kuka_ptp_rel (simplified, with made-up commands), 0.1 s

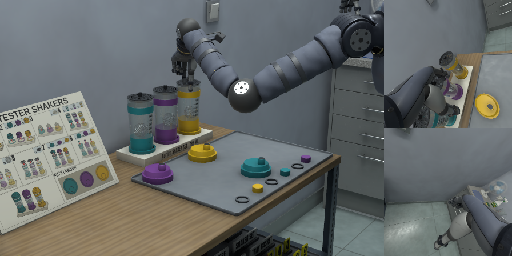R joints 100 19 -71 88 -116 98 -117, 587 -31 450, 0 0 -100, 100 0 0, 96, tips 15 -12 123, 21 106 124, 4 106 125, -13 107 122, -28 104 102. L joints 4 59 31 89 67 -85 -21, 458 593 250, 1 1 -100, -100 10 -1, 81, tips 15 0 125, 24 -96 126, 6 -95 126, -10 -40 66, -22 -39 59. Torso joints 780. Base. Camera -1439 1007 738, 93 -21 -31, -22 -98 0

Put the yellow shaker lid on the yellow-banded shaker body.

R: PTP_REL {A1 0.02, A2 0.01, A3 0.02, A4 0.10, A5 0.01, A6 0.06, A7 0.07}
L: PTP_REL {A1 -2.46, A2 -2.36, A3 1.00, A4 0.32, A5 0.13, A6 1.01, A7 -3.54}
L: GRIP(96.0)
L: SET_thumb({thumb_x 0.0, thumb_y 1.1, thumb_z -0.4})
L: SET_index({index_x 0.5, index_y -1.6, index_z -0.4})
